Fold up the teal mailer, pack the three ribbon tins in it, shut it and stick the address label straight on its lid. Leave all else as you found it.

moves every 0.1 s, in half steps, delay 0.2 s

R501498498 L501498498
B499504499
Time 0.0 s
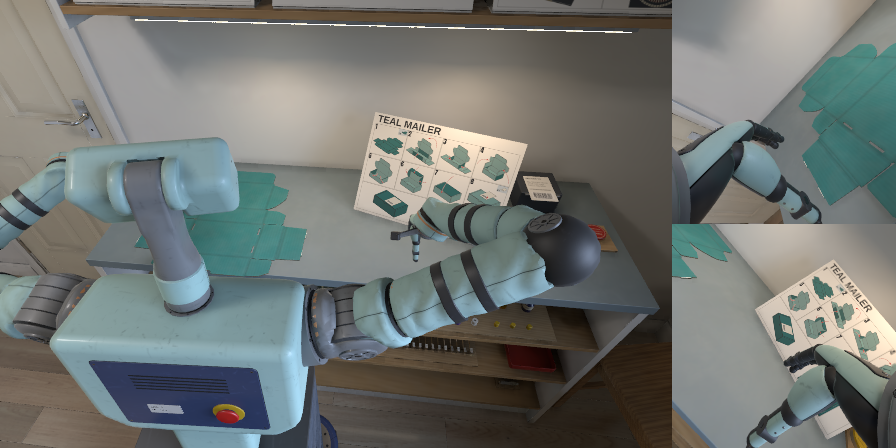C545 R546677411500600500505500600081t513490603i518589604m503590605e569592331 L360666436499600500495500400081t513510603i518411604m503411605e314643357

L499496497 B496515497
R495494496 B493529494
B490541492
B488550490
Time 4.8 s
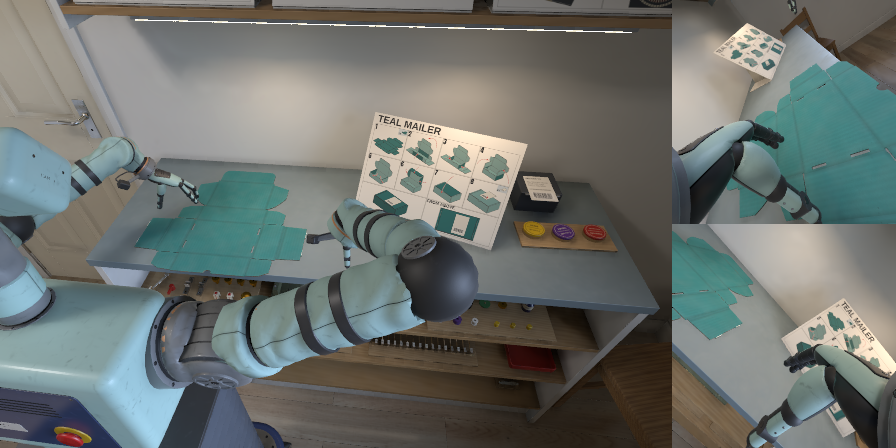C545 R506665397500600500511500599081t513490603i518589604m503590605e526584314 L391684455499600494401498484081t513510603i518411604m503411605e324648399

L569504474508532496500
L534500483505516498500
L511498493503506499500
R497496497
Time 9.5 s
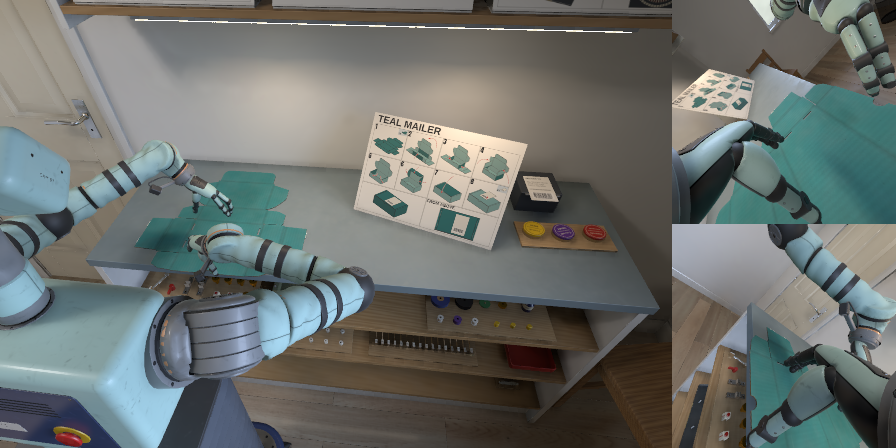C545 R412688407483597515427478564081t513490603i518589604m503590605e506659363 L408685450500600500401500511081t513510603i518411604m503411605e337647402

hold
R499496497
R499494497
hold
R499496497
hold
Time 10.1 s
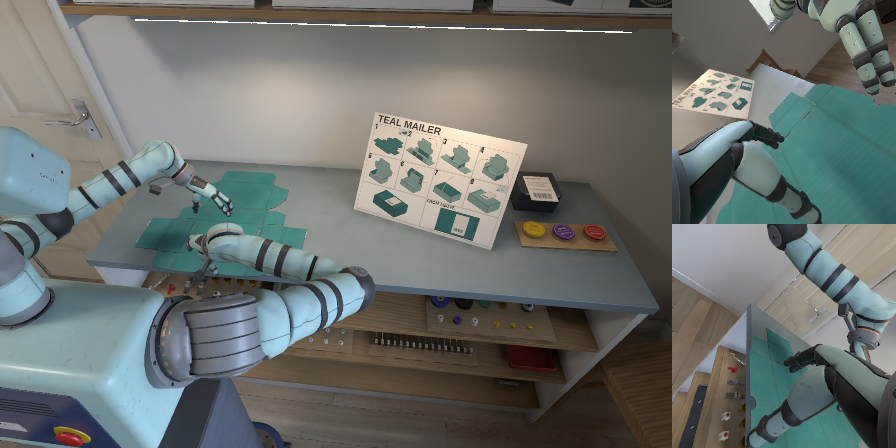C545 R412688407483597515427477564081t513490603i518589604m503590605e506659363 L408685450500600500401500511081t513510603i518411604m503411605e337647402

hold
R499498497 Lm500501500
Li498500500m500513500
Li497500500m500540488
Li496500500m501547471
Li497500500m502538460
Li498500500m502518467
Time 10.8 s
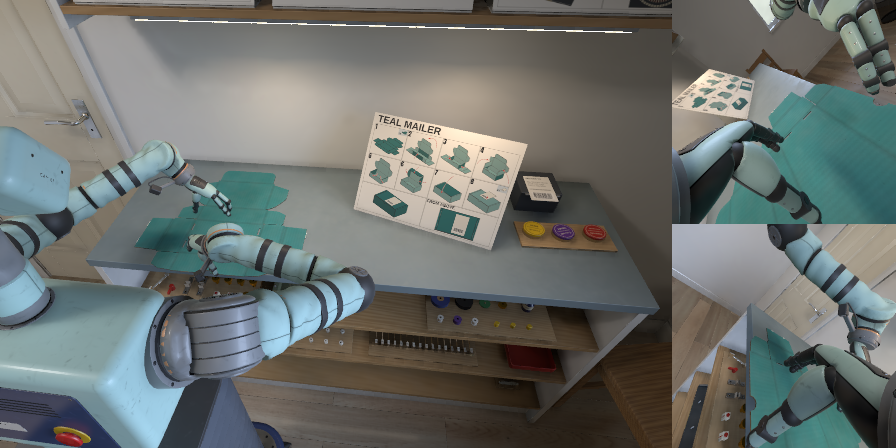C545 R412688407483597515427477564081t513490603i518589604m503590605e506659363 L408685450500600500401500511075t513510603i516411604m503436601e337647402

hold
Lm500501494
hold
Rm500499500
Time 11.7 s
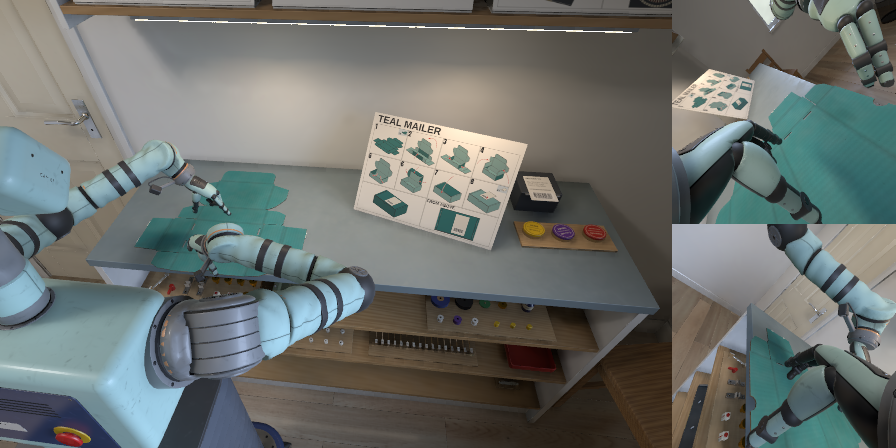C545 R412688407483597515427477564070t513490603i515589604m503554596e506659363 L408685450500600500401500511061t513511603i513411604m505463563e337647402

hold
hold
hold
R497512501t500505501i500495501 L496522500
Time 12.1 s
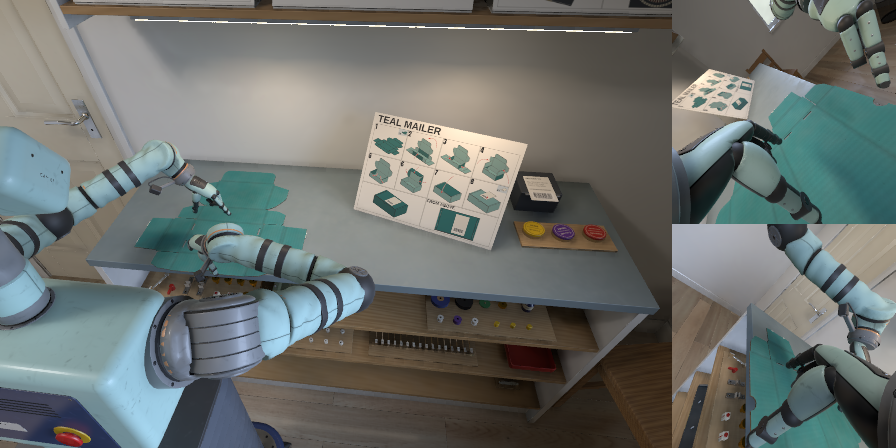C545 R412688407483597515427477564061t513490603i513589604m505537563e506659363 L408685450500600500401500511061t513511603i513411604m505463563e337647402

R496528505t500509500i499490498 L493548502
R495534507t500512496i500489496 L492558504
R495532509t500513489i500488489 L490556503
R495532507501498498500t500512487i500490488 L494544500
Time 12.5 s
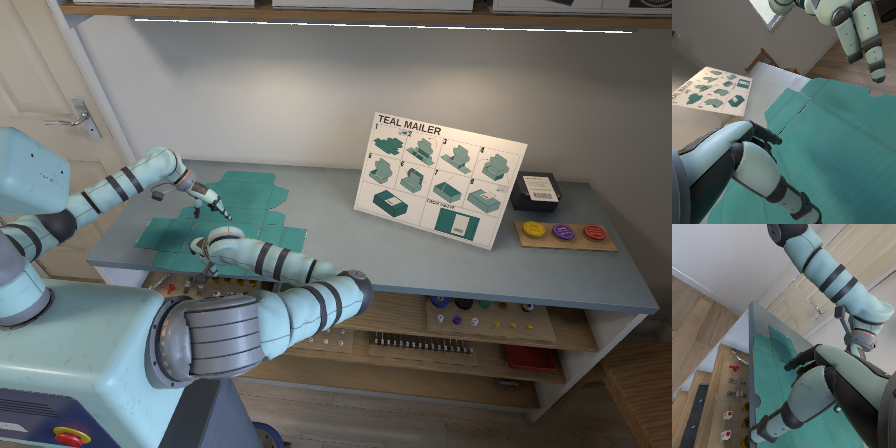C545 R411693408483597515427478564047t513498604i513579603m505536563e505661362 L407694451500600500401500511061t513511603i513411604m505463563e338651400

R496530505t500512496i500492499m500500499 L496532499
R497516503t500499499i500501499m500501500 L499526497
Rt500502498i500500499m500501500 L501522496
Rt500510497i501488494m500500499 L499514497
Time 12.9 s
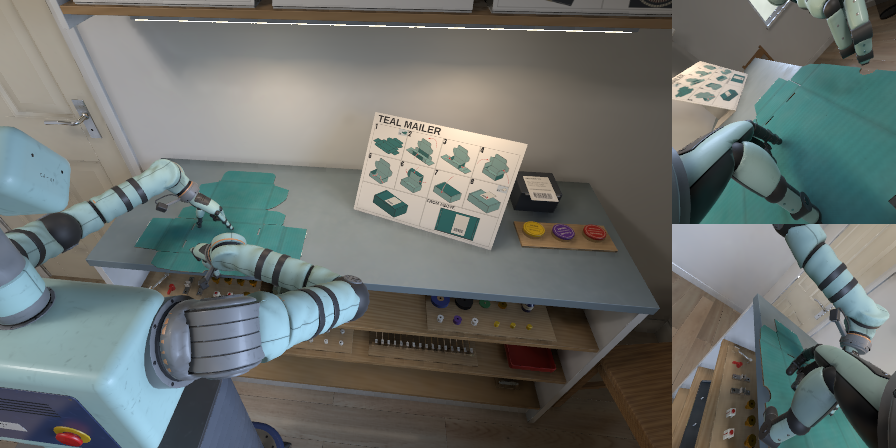C545 R411699410483598514426478564029t513511595i513569597m505537562e503664361 L406703451500600500401500511062t513511603i513411604m505463563e340654398

Rt501523494i503477490m500500497 L496514499
R499500502t500497499i500501498m500499500 Lt501497501
Rt500494498i499507500m500500501 L498514499
Rt499487499i498514502 Lt502497501
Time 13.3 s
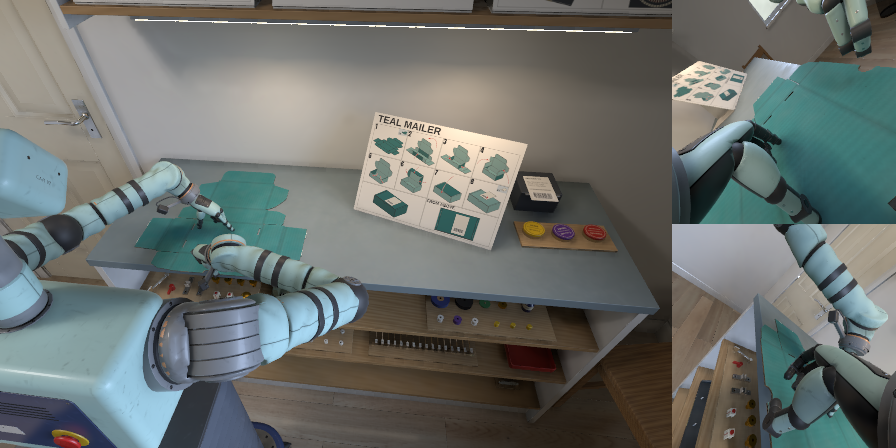C545 R411699410484598515426478564011t513522592i515555589m505537561e503664361 L407703451500600500401500511063t512513602i512411604m505463563e341654398

Lt502496501
hold
Lt502495502
Rt500499500
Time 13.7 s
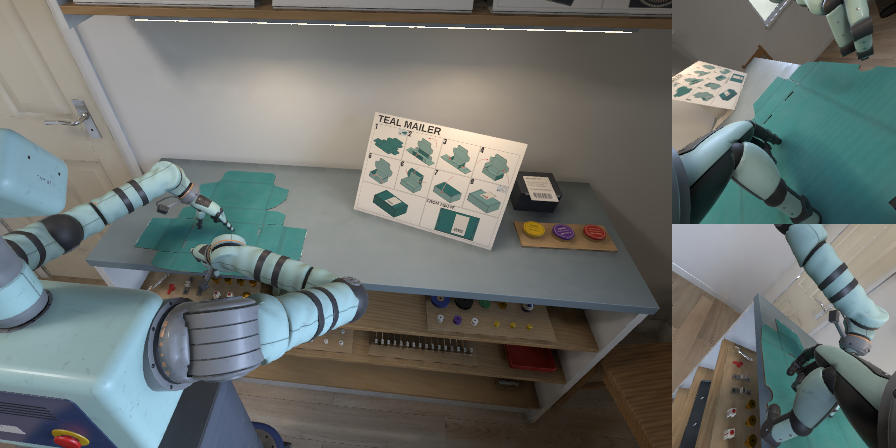C545 R410700410484598515426478564029t513511591i513568591m505537562e503664361 L407703451500600500401500511063t512513602i513411604m505463563e341654398

R501498503 Lt502494502
hold
hold
Lt502494502
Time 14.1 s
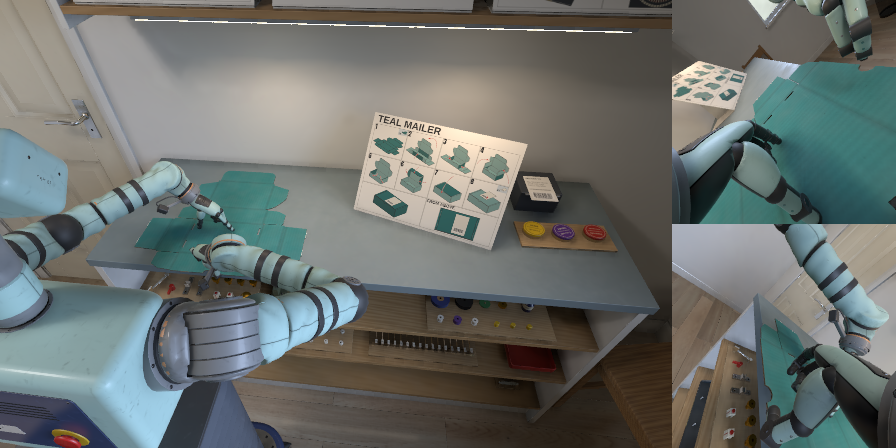C545 R411700410484598515426478564030t513510591i513568591m505537562e503664361 L407703451500600500401500511063t513512603i513411604m505463563e341654398

Lt502493502
R499508502
R500526506499502502500 L498516499
R501530509 Lt502492502i501501500
R502520507
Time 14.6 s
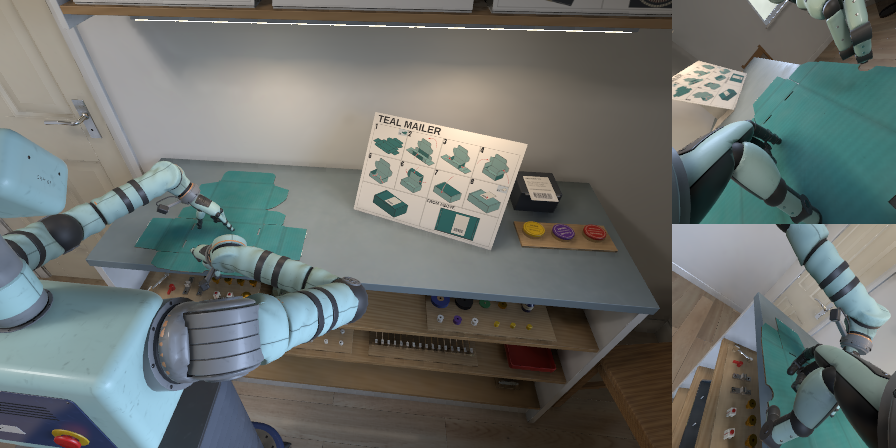C545 R411702411483597515426478564030t513510591i513568591m505537562e503665360 L406703451500600500401500511063t513512603i513410604m505463563e341654399

R502508511 L501518498i500502501
R502502518
R502492518 Lt501491502
R503482514 Li500503501
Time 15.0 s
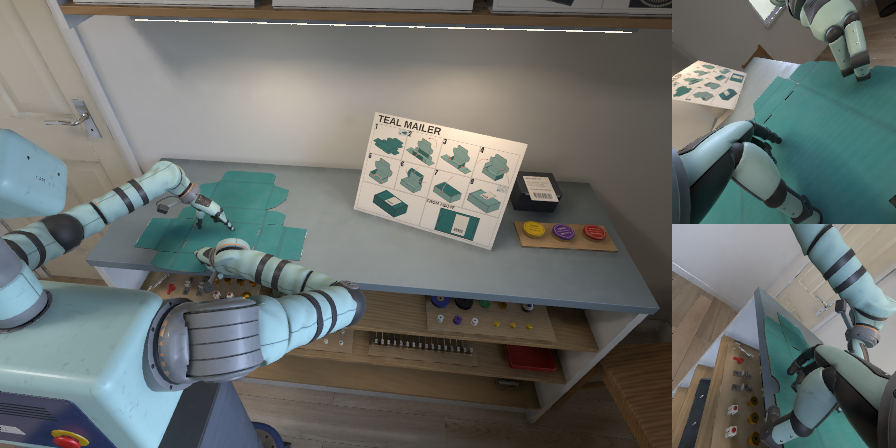C545 R411705413483597514427478564031t514509591i513568591m505537562e502666360 L406703451500600500401500511063t513512603i513410603m505463563e342654399

R502474511
R501464513t496502499 Lt502493501
R503458520t495503499 Lt501494501
R503454527
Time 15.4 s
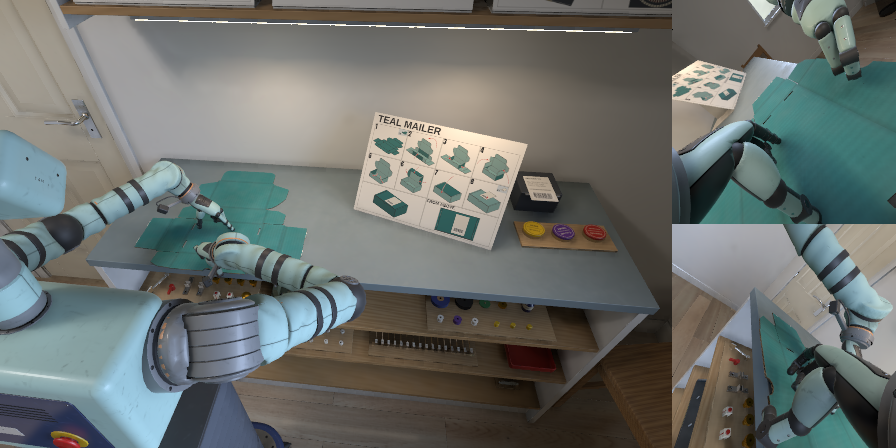C545 R411701414483597515427477564032t516508591i513568591m505537562e502664362 L406703451500600501401499511062t513511603i512410603m505463563e342654399

R503456531500498500500t494505498 Li502504502
R506464536502496501500t494506497
R510472538502494501500t493506497 L499518497
R513482539500492500500 Lt502494501i503504502
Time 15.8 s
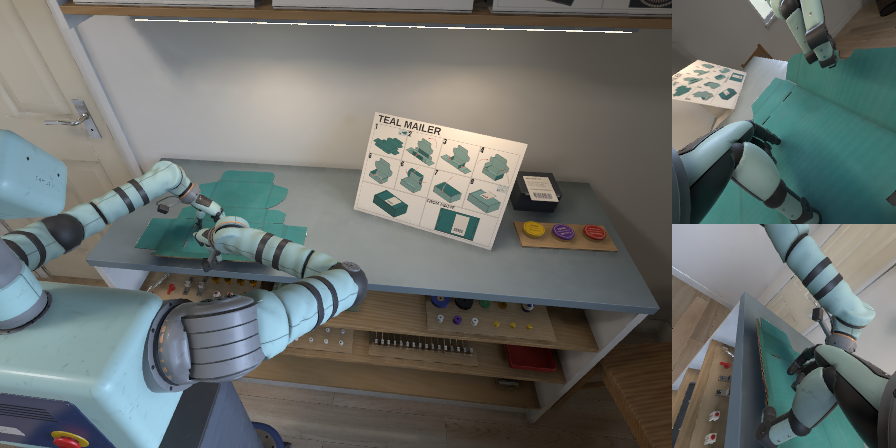C545 R412692420482597515426477564032t515508591i513568591m505537562e503657367 L407703451499600501401499510063t512512602i511410603m505463563e342654399

R518494539500488500500t494503498
R525506541500486500500t494501499
R529512543500486500500t496499499 Lt502494501i503505502
R530510541500484500500t497498500 Li503505502
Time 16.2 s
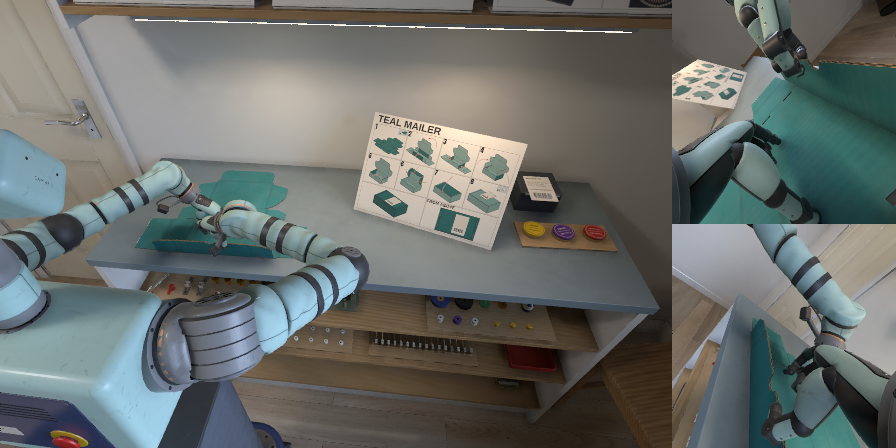C545 R415690428481597513422477558026t511514590i513568591m505537562e504650371 L406703452499600501401499510062t513512602i512410603m505463563e342654399

R527510536500480500500t498498500
R526514533500474500500t498497500
R522518527502474501500t499498500
R518520521502476501500t499498500
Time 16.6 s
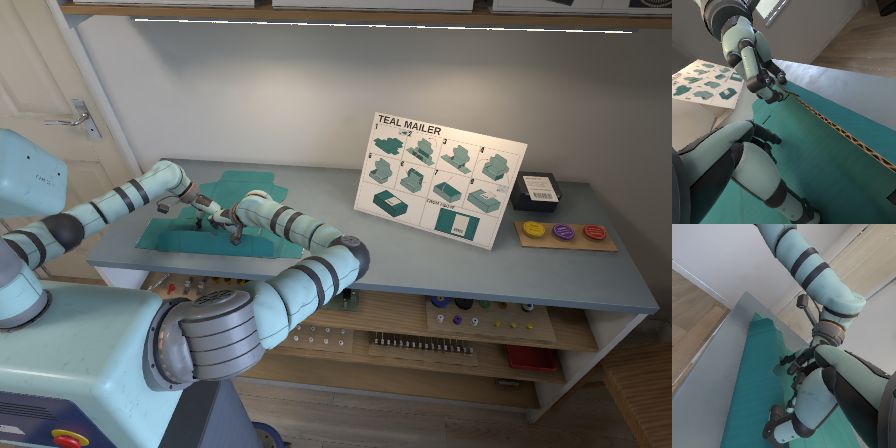C545 R421693435480598510414478545028t510512590i513568591m505537562e503646374 L407703452499600501401499510063t513512602i513410603m505463563e342654399

R516524514500478500500t499497500 Li503506502
R514526514500482500500 Lt501494501
R512530513500488500500t496493500
R510532512t494491500
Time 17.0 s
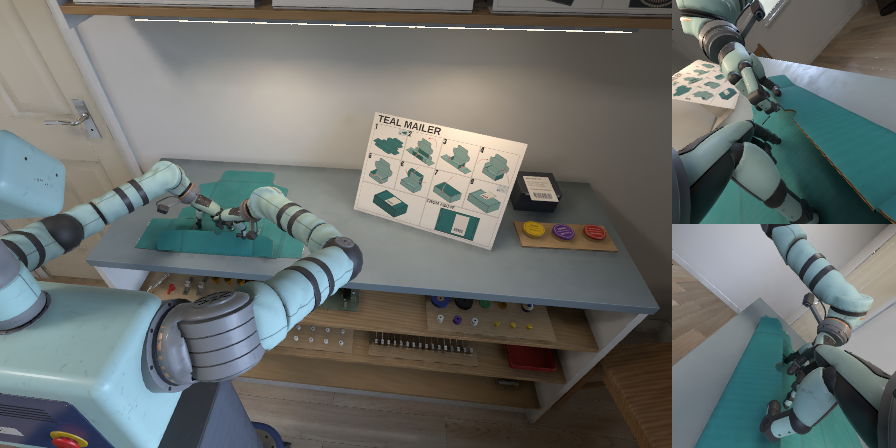C545 R423696438479597507408477531024t516516590i513568591m505537562e500649375 L406703451499600501401499510062t511511602i512410603m505463563e342654399

R508532512500496500500t493490500
Rt491488500 Lt504494501i504507502
R509522505499506502500t490487499
R510506495499520502500t489486499 Lt506495501
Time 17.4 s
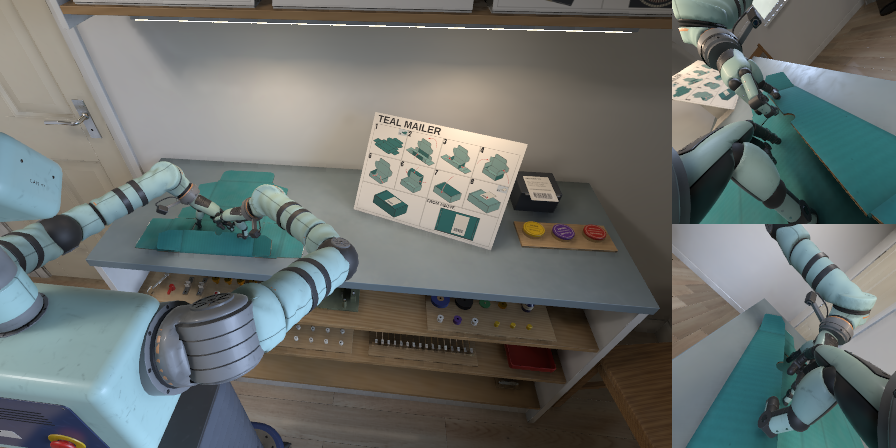C545 R423696438479598507407478530024t517516590i513568591m505537562e499649375 L406703451499600501401499510062t510511602i512410603m505463563e342654399

R511494487501528503500t489485498
R511484481501530503500t491486497 Lt505495502i502509503
R510482472499532502500 Li501510503
R508484467498532499500t499496498e530482481 Li500512503
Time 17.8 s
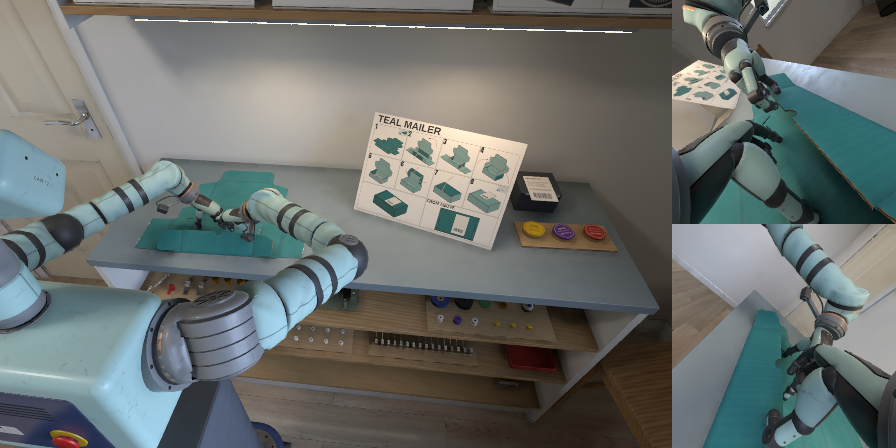C545 R425694436482598510414479547036t507504591i513568591m505537562e505645373 L406703452500600500401500511062t514512602i516411603m505463563e342654399

R508488467498532499500t501500498e523496479 Li500512503
R510496467498532499500t503502498 Li500512503
R516500469498532499500t504504498 Li500513503
R519502471499532497500t505505498 Li499514503
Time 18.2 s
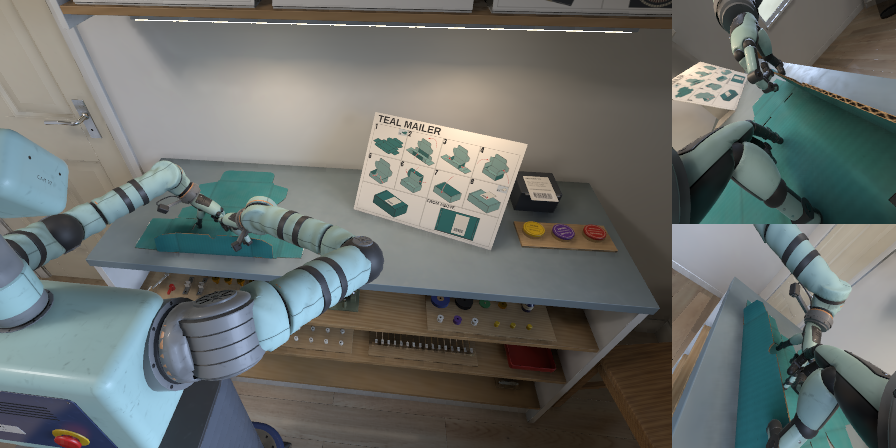C545 R427692429486598513429480567038t506502591i513568591m505537562e511644368 L407703452501600500401501511062t513513602i516412604m505463563e342654399

R527504474499532497500t505505499 Lt503493501
R537508480498534499500t504504500 Li499513503
R547510483498534499500 Li498513502
R554510486498532499500
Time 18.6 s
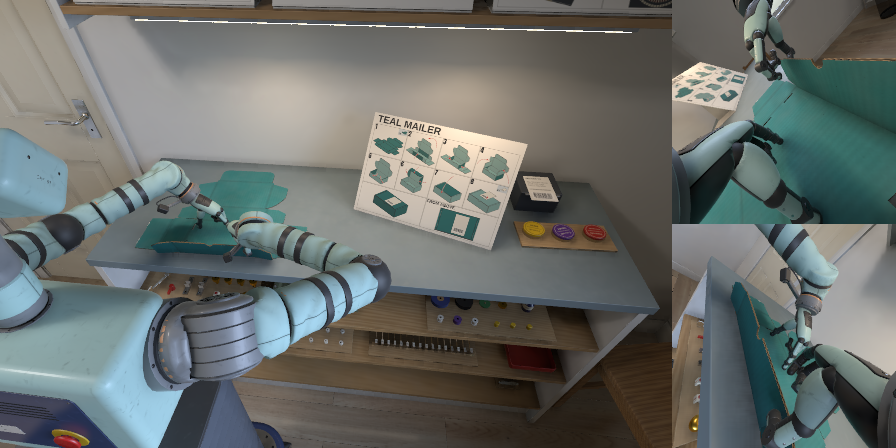C545 R432693424490598515445482581031t511509591i513568591m505537562e513649362 L407703451501600500401501511062t513512602i515413604m505463563e342654398

R543508492500526500500 Lt503493501
R520504497
hold
hold
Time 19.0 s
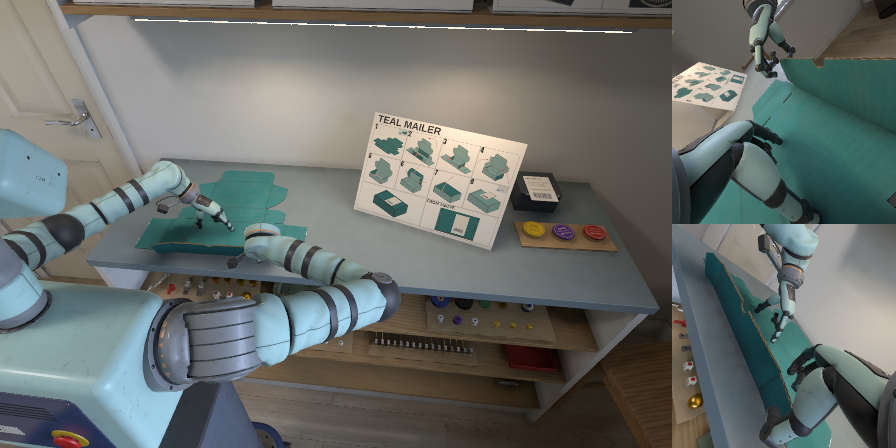C545 R443695421493598517463482591030t513510591i513568591m505537562e518652354 L407703451501600500401501511061t513512602i514413604m505463563e342654399

Li498514503
hold
R497502501
hold
hold
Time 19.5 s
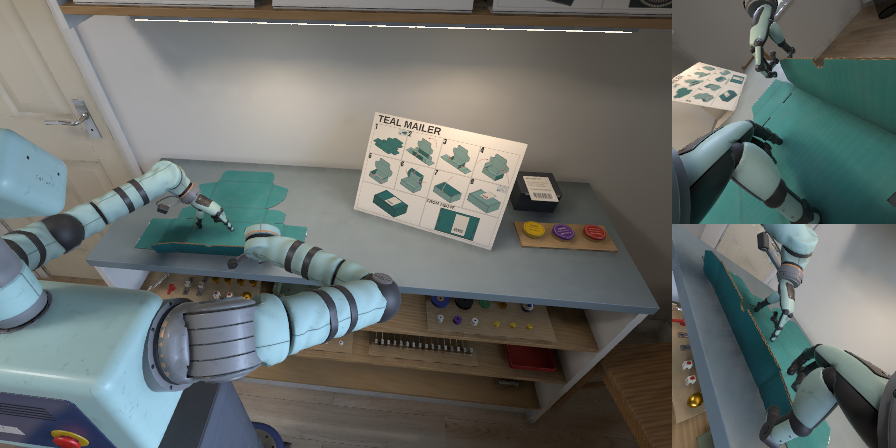C545 R442695421493598517463482591030t513510591i513568591m505537562e518652354 L407703451501600500401501512061t513512602i514413604m505463563e342654399

hold
hold
Lt502494501
hold
Li498513502
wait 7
Lt502493502
hold
hold
hold
hold
hold
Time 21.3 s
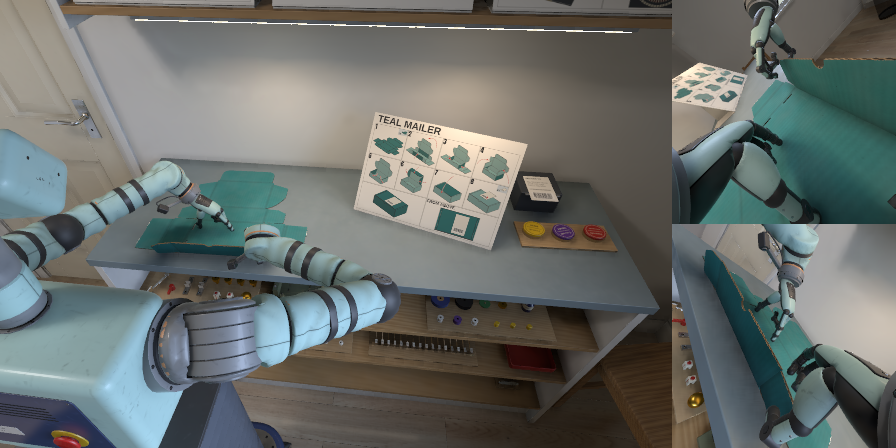C545 R442695421493598517463482591030t513510591i513568591m505537562e517652354 L407703451501600500401501512061t513512602i513414604m505463563e342654399

Lt502493501
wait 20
R477498504500488500500 L497518501499496502500t503494501
R455496507502474501500 L499518504499494502500
R449496507502468501500
R449496507501468503500
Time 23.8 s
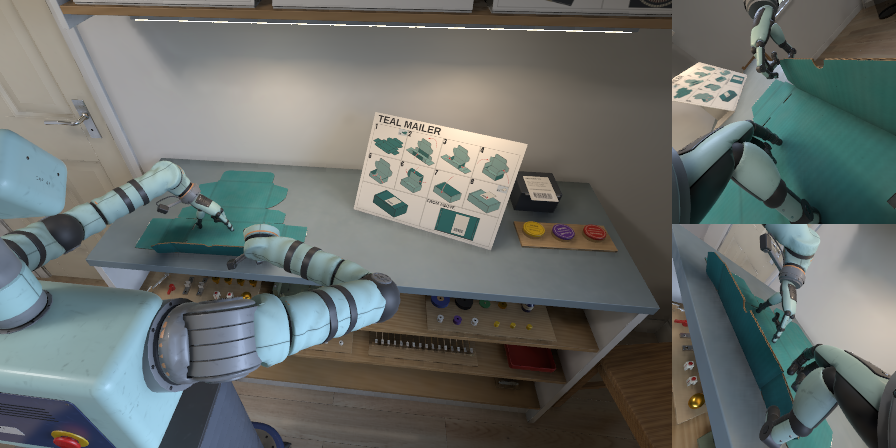C545 R439695421492598517457482589030t513510591i513568591m505537562e516652357 L407702451501600500401501511061t513511602i513413604m505463563e342654399

R449496507503470503500 Lt502494501
R448496508503470503500
R452494514501468503500
R459490523502468501500
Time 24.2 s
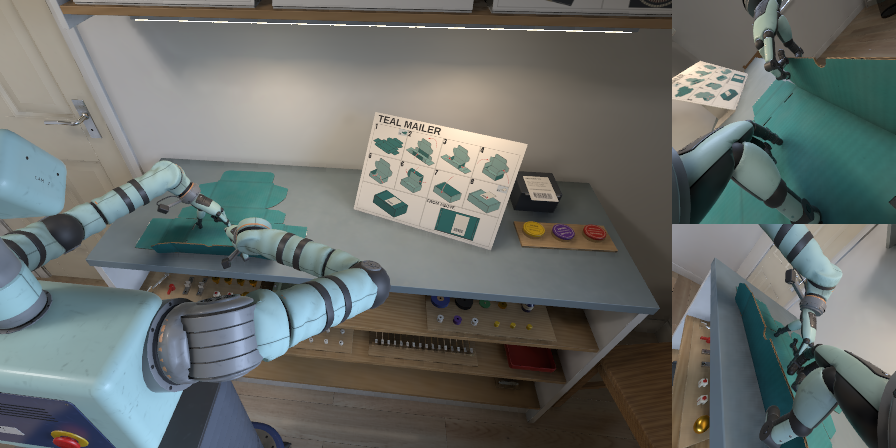C545 R427694422487598516438479576030t513510591i513568591m505537562e511651364 L407702451501600500401501510061t513511602i514413604m505463563e342654399

R468484535500468500500 Lt501494501i497513502
R479482546499470502500
R498490546499474502500
R516502542500478500500
